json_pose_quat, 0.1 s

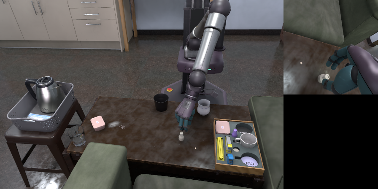R 614 -16 101, 0 0 -100, 90 -44 0, 30, tips 15 25 124, 24 69 125, 6 70 125, -10 40 66, -21 39 60. Base. Camera 1445 7 908, -78 -22 -59, -21 97 -9
{"arm": {"position": [0.614, -0.016, 0.101], "rotation": [0.003, -0.847, -0.531, 0.000], "gripper": 0.030, "thumb": [0.015, 0.025, 0.124], "index": [0.024, 0.069, 0.125], "middle": [0.006, 0.070, 0.125], "ring": [-0.010, 0.040, 0.066], "little": [-0.021, 0.039, 0.060]}, "base": [0.000, 0.000, 0.000]}

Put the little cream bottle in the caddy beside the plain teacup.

{"arm": {"position": [0.613, -0.041, 0.089], "rotation": [0.003, -0.842, -0.540, 0.000], "thumb": [0.015, 0.024, 0.124]}}
